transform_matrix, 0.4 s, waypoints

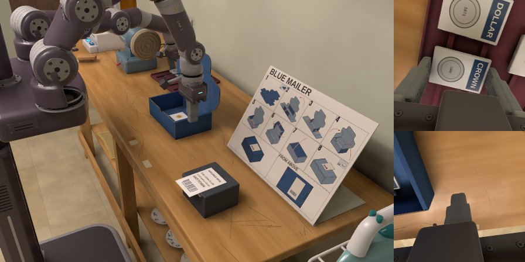R 445 -207 116, 1 -1 -100, 2 -100 1, 0. L 667 366 26, 21 7 -98, 17 -98 -4, 83. Base. Camera -54 -1175 724, 40 76 -52, 88 -47 0
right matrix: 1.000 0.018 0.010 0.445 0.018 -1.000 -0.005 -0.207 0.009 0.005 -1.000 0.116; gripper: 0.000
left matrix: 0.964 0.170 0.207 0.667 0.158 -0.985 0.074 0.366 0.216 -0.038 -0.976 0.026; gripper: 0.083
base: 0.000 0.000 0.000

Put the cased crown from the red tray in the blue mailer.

right matrix: 1.000 0.018 0.009 0.445 0.018 -1.000 -0.005 -0.207 0.009 0.005 -1.000 0.116
left matrix: 0.961 0.185 0.207 0.667 0.174 -0.982 0.070 0.355 0.216 -0.032 -0.976 0.041; gripper: 0.075
base: 0.001 0.000 0.000
